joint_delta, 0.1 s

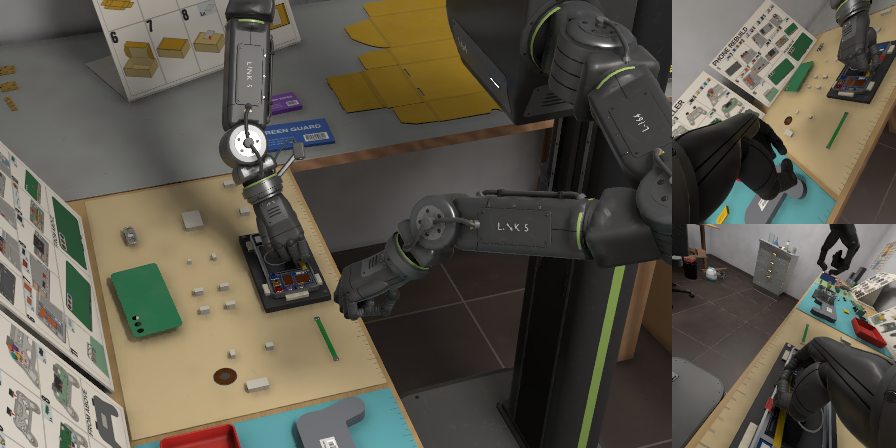R joints 90 15 -138 86 -15 27 105, 405 5 20, -31 1 -95, 1 100 0, 0, tips 14 34 90, 16 42 91, 6 38 53, -8 36 47, -18 35 43. L joints 95 86 -122 134 43 -40 45, 396 271 127, 0 0 -100, -92 38 0, 1, tips 14 -29 91, 15 -49 92, 6 -36 62, -8 -34 55, -18 -33 49. Torso joints 817. Base. Camera 749 1248 1084, -24 -75 -61, -95 31 0

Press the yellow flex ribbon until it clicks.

R500500501496500504499500t501505497i501495497m500499501r500499500l500499500 L500500500500500500500499t500500500i500500500m500500500r500500500l500500499 B500500500
